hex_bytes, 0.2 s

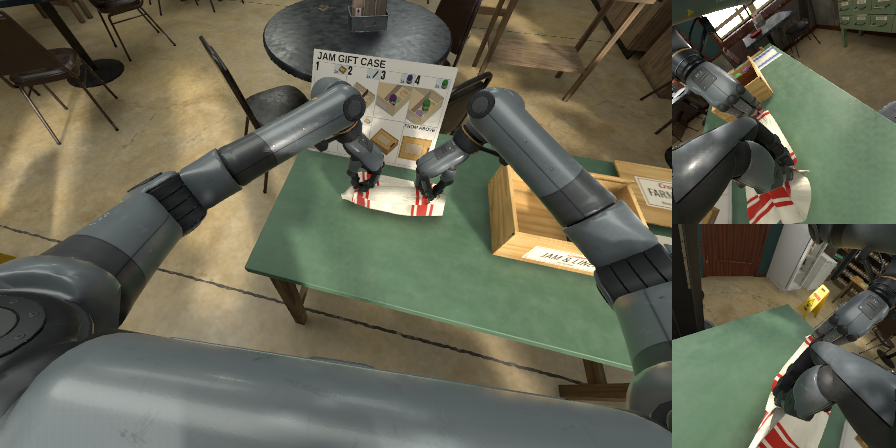R 235 520 413, 14 99 -9, -99 13 -5, 0, tips 16 40 123, 24 48 124, 6 49 125, -14 42 56. L 58 519 439, -16 99 -3, -96 -15 22, 0, tips 16 -42 123, 24 -55 124, 6 -52 126, -14 -42 56. Base. Head 8 58. Camera 665, 0 85 53, 100 0 0

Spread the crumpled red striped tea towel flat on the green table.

99187F98080086B7F2FFF8008008008008008008008008008008008009937A89797EF896814FFA800800800800800800800800800800800800800800800800800
